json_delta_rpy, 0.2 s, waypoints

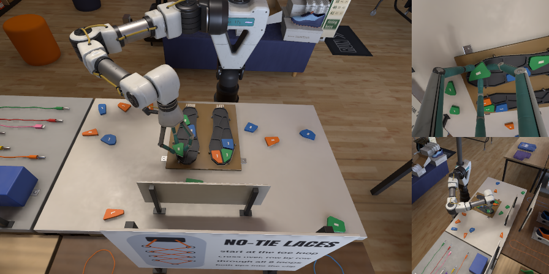R 487 -236 45, 4 9 -100, -72 70 3, 35, tips 0 -22 199, 21 13 199, -21 13 199. Base. Camera 992 -161 733, -63 3 -78, 1 100 3

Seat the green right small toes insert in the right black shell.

{"arm": {"position": {"x": 5.7, "y": 10.4, "z": -2.1}, "rotation": {"roll": 0.7, "pitch": 0.8, "yaw": -10.9}, "grip": 0.11, "thumb": {"thumb_x": 0.0, "thumb_y": 4.3, "thumb_z": -1.2}, "index": {"index_x": -4.8, "index_y": -2.6, "index_z": -1.6}, "middle": {"middle_x": 5.0, "middle_y": -5.0, "middle_z": -2.0}}}
